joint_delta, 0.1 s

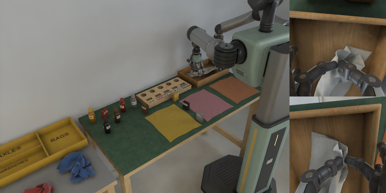R joints 98 22 -126 77 -59 14 -42, 612 -192 75, 1 0 -100, -99 -14 -1, 0, tips 0 1 142, 23 78 145, 0 19 144, -23 78 145. L joints 92 -6 -121 52 -66 19 -20, 626 -2 75, 1 1 -100, 99 15 1, 0, tips 0 9 144, 23 -78 145, 0 -7 141, -23 -78 145. Torso joints 773. Base. Camera -824 1104 1083, 75 -34 -57, -45 -89 -6

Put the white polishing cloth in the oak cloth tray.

R500498499495497506497500t500527480i500500500m500460476 L507521519556495475526500t500471481i500500500m500533479r500500500 B500500500
